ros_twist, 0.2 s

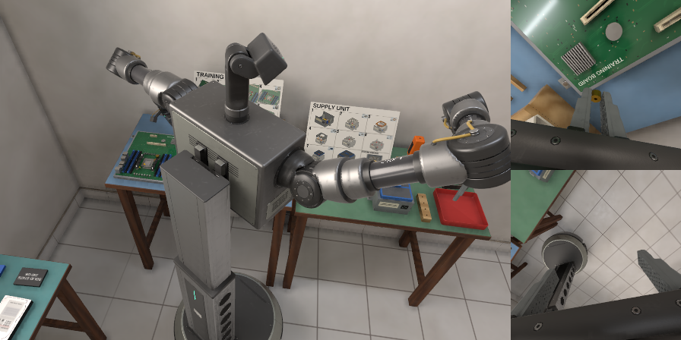R 400 -489 1321, 0 0 -100, 0 -100 0, 110. L 298 656 915, 18 -10 -98, 26 97 -5, 14. Base. Camera -523 -547 2129, 53 44 -73, 67 -74 4

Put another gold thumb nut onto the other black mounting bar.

right_twist: {linear: {x: 0.000, y: 0.000, z: 0.000}, angular: {x: 0.00, y: 0.00, z: 0.00}}
right_gripper: {position: 0.110}
left_twist: {linear: {x: -0.259, y: -0.006, z: 0.037}, angular: {x: 0.33, y: 0.11, z: 1.72}}
left_gripper: {position: 0.000}
cmd_vel: {linear: {x: 0.000, y: 0.000}, angular: {z: 0.00}}
